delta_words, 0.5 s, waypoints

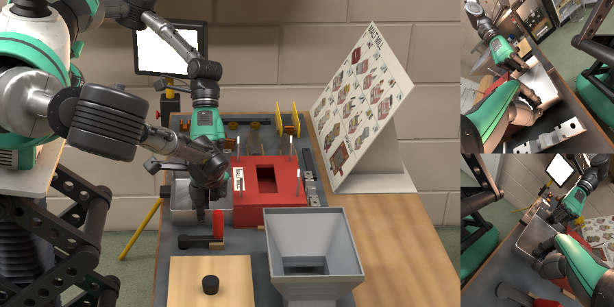R -57 816 1203, 1 100 0, -3 0 100, 0, tips 16 42 124, 25 54 125, 6 54 125, -10 43 56, -22 42 51. L -67 812 1387, 0 100 0, -5 0 100, 0, tips 14 -43 123, 21 -55 125, 5 -55 125, -10 -43 56, -22 -42 51. Base. Camera 858, 0 49 87, 100 0 0

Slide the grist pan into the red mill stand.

R right 12 tipaway 0t504534480i495485493m498483489r500500500l500500500 L right 13 down 1 away 1 tipaway 0 open 1t505467481i498517492m499519489r499500500l500500500 B500500500
